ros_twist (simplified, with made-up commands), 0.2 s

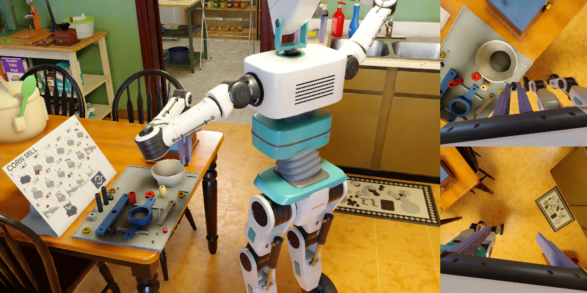R 364 -355 1215, 0 0 -100, 0 -100 0, 128. L 261 335 891, 0 1 -100, 4 -100 -1, 17. Base. Camera -1022 915 1732, 76 -43 -49, -51 -86 -3

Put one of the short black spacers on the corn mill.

right_twist: {linear: {x: 0.000, y: 0.000, z: 0.000}, angular: {x: 0.00, y: 0.00, z: 0.00}}
right_gripper: {position: 0.128}
left_twist: {linear: {x: 0.063, y: -0.025, z: 0.050}, angular: {x: -0.01, y: 0.01, z: -0.14}}
left_gripper: {position: 0.000}
cmd_vel: {linear: {x: 0.000, y: 0.000}, angular: {z: 0.00}}
